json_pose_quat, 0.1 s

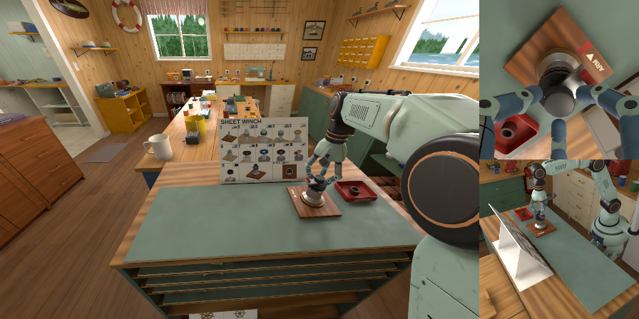R 500 -105 146, 1 0 -100, 94 33 1, 42, tips 0 -29 147, 25 15 147, -25 14 147. Base. Head -2 34. Camera 70 206 523, 82 -3 -57, -4 -100 0
{"arm": {"position": [0.500, -0.105, 0.146], "rotation": [0.005, 0.580, 0.815, 0.003], "gripper": 0.042, "thumb": [0.000, -0.029, 0.147], "index": [0.025, 0.015, 0.147], "middle": [-0.025, 0.014, 0.147]}, "base": [0.000, 0.000, 0.000], "head": [-0.039, 0.602]}

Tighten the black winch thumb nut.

{"arm": {"position": [0.501, -0.104, 0.146], "rotation": [0.005, 0.365, 0.931, 0.002], "index": [0.025, 0.014, 0.147]}}
